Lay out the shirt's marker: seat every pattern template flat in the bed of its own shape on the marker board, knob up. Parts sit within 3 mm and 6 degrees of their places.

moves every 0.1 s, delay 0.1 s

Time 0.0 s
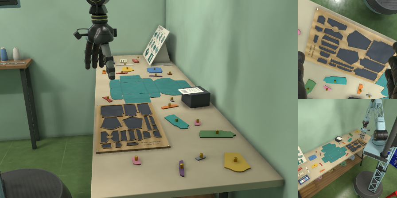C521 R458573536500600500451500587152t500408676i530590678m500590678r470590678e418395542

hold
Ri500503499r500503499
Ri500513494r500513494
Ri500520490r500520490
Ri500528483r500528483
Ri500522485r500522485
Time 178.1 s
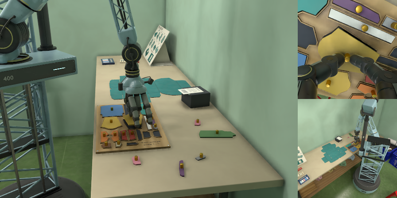C521 R486631555500600500547500412008t500483676i530600674m500514678r470600674e450452554

R500507500t500504498i500502499r500502499
R499505500
R499505500
R500503500
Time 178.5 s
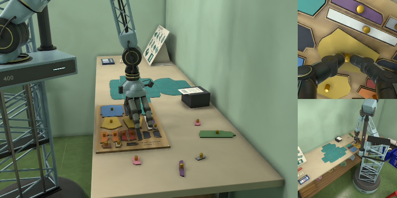C521 R486634555500600500547500412008t500483676i530602673m500514678r470602673e452454554

R500502500
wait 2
Ri500499500m500493497r500499500
R500500500t500502499m500497499
Rt500499500i500501500m500501500r500501500
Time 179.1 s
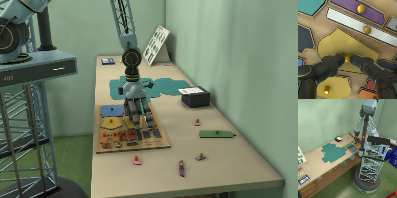C521 R486635555500600500547500412009t500482676i530603673m500515678r470603673e453455554

Ri500501500r500501500
R500499500t500499500m500501500
R500498500t500499500m500501500
R500496500t500498500m500502500
R500494500t500494500i500504498m500506500r500504498
R503491500500501500500t500491500i500513492m500509500r500513492
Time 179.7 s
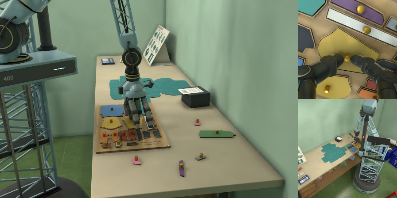C521 R486634555500600500547500412012t500481676i530603673m500516678r470603673e452454554

R509489500i500514490r500516489
R521488500i500515489r500514490
R533489501i500509492r500510492
R545492502i500510491r500507494e509508499
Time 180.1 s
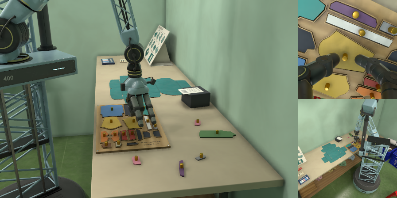C521 R492630555500600500547500412029t500473676i530616664m500525678r470619662e451453555

R554496503i500508493e515514499
R559499503i500505496e518519499
R560500502i500505496
R559500502
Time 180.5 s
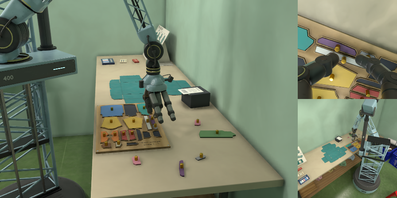C521 R514628557499600500547500412029t500472676i530623658m500525678r470624657e457460554

R559499502
R559500503500501499500
R558501503i500502498
R553504502
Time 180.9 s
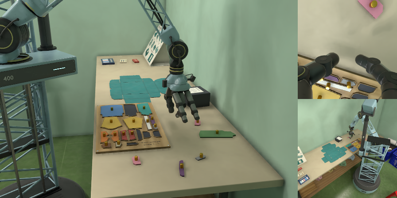C521 R535628558499600500546501411029t500472676i530623659m500525678r470624657e464468555

R547505502
R536506501
R525505501
R514505500
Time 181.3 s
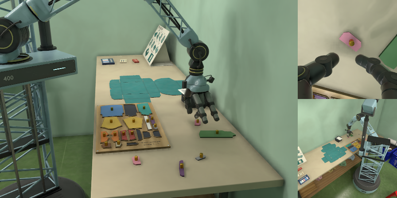C521 R555630559499600500546501411029t500472676i530623659m500525678r470624657e472480556

R507503500
hold
hold
R500499500
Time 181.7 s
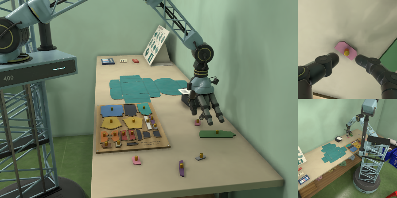C521 R559631559499600500546500411029t500472676i530623659m500525678r470624657e474484556

hold
R500501500t500501500i500502498m500497500
R500505501t500505500m500494500
R500511502
R500513501m500494499
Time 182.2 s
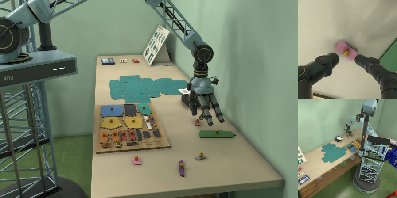C521 R559633559500600500546500411024t500475676i530622659m500522678r470624657e474485556

R500512500t500505500m500494499
R499508500m500494500
R499505500t500504500
Rt500504500m500496500
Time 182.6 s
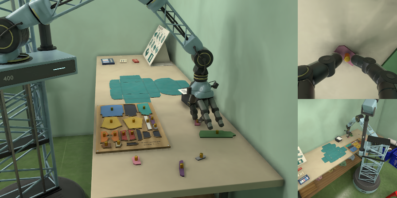C521 R559637560500600500546500411012t500480676i530622660m500515678r470624657e476488556

Rt500504500m500495500
Rt500501500m500498499
Rt500503499i500502498m500493497r500498502
Rt500507497i500498502m500488494r500493506
R500500500t500509496i500494505m500485493
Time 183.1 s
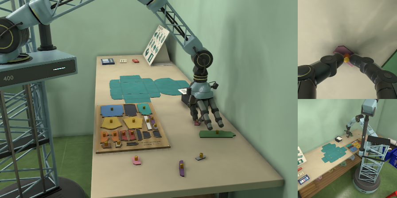C521 R559637560500600500546500411009t500481676i530622660m500513678r470624657e476487556

R500497500i500492507m500486494r500492506
R499493500i500492506r500492506
R496488498i500493505r500492506
R491485495500499500500i500494504r500492505
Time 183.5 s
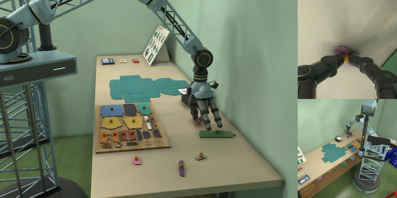C521 R559636560500600500546500411007t500482675i530613667m500512677r470615665e475487556

R480483488500497500500i500494504r500492505
R468483482500495500500r500492505
R456486475500493500500i500496502r500492505
R448490471500492500500
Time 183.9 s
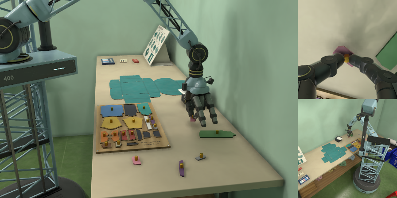C521 R551630555500600500549500413007t500482675i530607671m500512677r470605671e470477553

R443495468500491501500
R442498468500491501500i500496502
R443500468500491501500
R444501469500492501500i500495502r500499500
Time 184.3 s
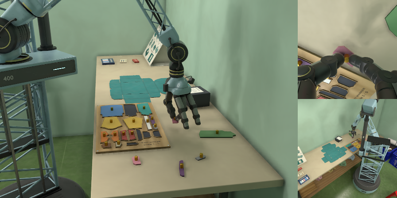C521 R526627541501600500561499421007t500482675i530602673m500512677r470600675e459462542

R448502471500492501500
R455504475500493501500i500496502r500499500
R466505481500495501500i500496502r500497501
R476505487500497501500
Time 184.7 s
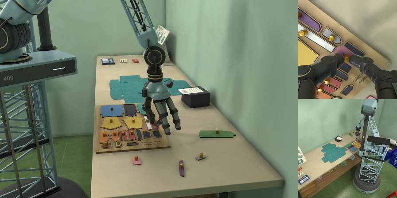C521 R506629530501600500569499428007t500482675i530597675m500512677r470598675e453456533

R486504492500498501500
R493503496
hold
R499501500
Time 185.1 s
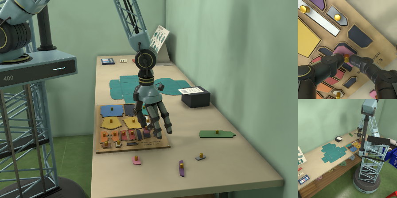C521 R501630527500600500571500430007t500482675i530595676m500512677r470596676e452456531

hold
hold
R501504499
R501508499
